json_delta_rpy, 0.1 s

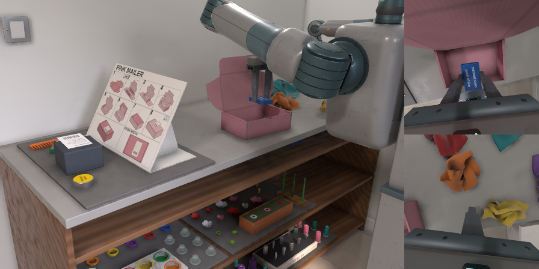R 622 -523 972, 0 0 -100, -30 -96 0, 0. L 580 -135 979, -1 1 -100, -9 -100 -1, 51. Base. Camera -431 998 1381, 72 -60 -35, -63 -78 2

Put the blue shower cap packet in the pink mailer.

{"right": {"position": {"x": -0.1, "y": -0.4, "z": -0.1}}, "left": {"position": {"x": 1.8, "y": -4.2, "z": -18.8}, "grip": 0.39}}
